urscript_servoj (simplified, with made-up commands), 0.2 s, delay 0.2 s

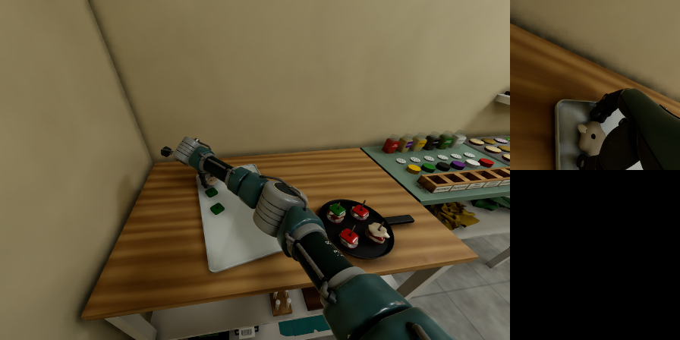R joints 75 -1 -66 43 27 -81 70, 749 10 878, 0 -1 -100, 87 -49 0, 55, tips 15 11 124, 23 82 125, 6 82 125, -10 40 66, -21 39 60. Torso joints 638. Base. Head -14 37. Camera 138 -23 1373, 77 -19 -61, -25 -97 0
servoj([1.3114, -0.0171, -1.1589, 0.7502, 0.4800, -1.4220, 1.2252])
rq_move(108)
set_thumb([0.015, 0.011, 0.124])
set_index([0.023, 0.082, 0.125])
set_middle([0.006, 0.082, 0.125])
set_ring([-0.010, 0.040, 0.066])
set_little([-0.021, 0.039, 0.060])
set_torso([0.638])
set_base([0.000, 0.000, 0.0000])
set_head([-0.2481, 0.6510])

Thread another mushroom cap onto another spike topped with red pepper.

servoj([1.3130, -0.0195, -1.1576, 0.7428, 0.4828, -1.4218, 1.2204])
rq_move(137)
set_thumb([0.015, 0.017, 0.124])
set_index([0.023, 0.076, 0.125])
set_middle([0.006, 0.076, 0.125])
set_ring([-0.010, 0.041, 0.066])
set_little([-0.022, 0.039, 0.059])
